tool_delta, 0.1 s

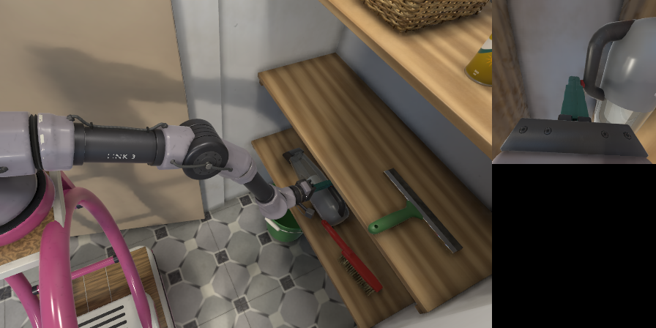R 349 904 555, 91 10 41, -9 100 -4, 0. Camera 1069, 4 82 57, 100 -5 0

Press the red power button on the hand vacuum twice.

R500494500500500500501
